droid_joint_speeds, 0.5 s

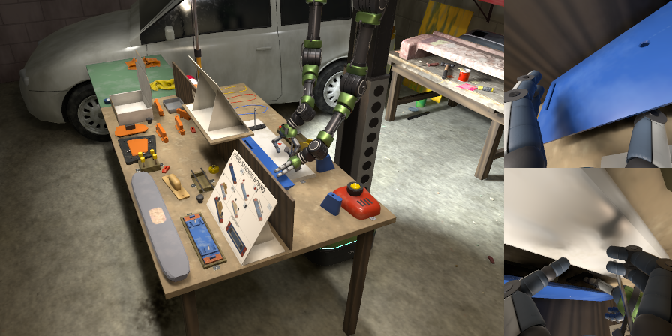R joints -56 11 55 -52 -62 -45, 427 137 23, 31 31 -90, -71 70 0, 48, tips 0 -33 130, 12 32 131, -12 32 131. L joints 23 3 48 75 -42 -43, 571 306 42, 96 10 -25, -9 -77 -63, 126, tips 0 74 146, 12 -74 146, -12 -74 147. Torso joints 838. Base. Camera 1313 1790 1154, -33 -77 -54, -92 40 -1

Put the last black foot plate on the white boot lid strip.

[0.00, 0.00, 0.00, 0.00, 0.00, 0.00, 0.62, 0.000, 0.000, 0.000, 0.000, 0.000, 0.000, 0.000, 0.000, 0.000, 0.20, 0.07, -0.01, -0.25, -0.19, 0.14, 0.00, 0.000, 0.002, -0.001, 0.000, 0.000, 0.000, 0.000, 0.000, 0.000, 0.000, 0.000, 0.000, 0.000]
